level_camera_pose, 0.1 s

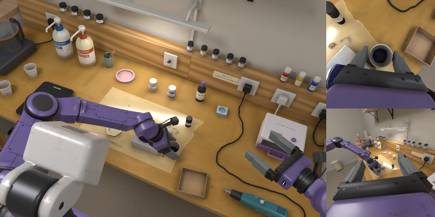R 314 671 453, -61 7 79, 79 -2 62, 94. L 93 977 637, 57 82 8, 13 0 -99, 70. Camera 1801, 4 76 65, 100 -5 0
R579668363439507579579498562094 L523744409557582508513500401070

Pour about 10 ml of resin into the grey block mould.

hold
